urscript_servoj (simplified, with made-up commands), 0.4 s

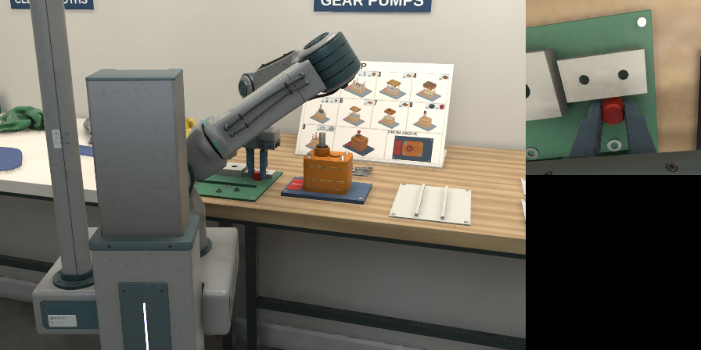R joints -91 -57 -91 126 -62 71 52, 409 -166 18, 0 0 -100, -34 -94 0, 21. Torso joints 448. Camera -1068 -212 492, 95 2 -31, 2 -100 -1
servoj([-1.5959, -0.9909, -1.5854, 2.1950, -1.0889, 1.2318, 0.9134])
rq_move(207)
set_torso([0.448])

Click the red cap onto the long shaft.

servoj([-1.5567, -0.9663, -1.5306, 2.1717, -1.0355, 1.2696, 0.8688])
rq_move(255)
